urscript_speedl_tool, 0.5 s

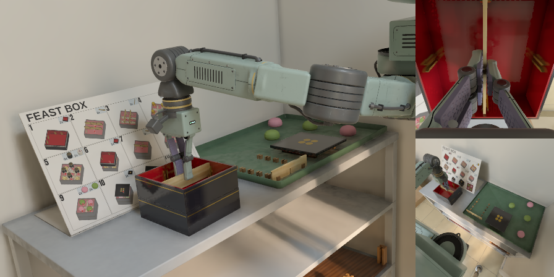R -86 356 987, 0 100 0, 71 0 -70, 3. Base. Camera 458, -3 28 96, 100 10 0

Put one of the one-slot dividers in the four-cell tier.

speedl(in_tool([0.000, 0.000, 0.020, 0.00, 0.00, 0.00]), a=5)
rq_move(227)
set_base([0.000, 0.000, 0.000])
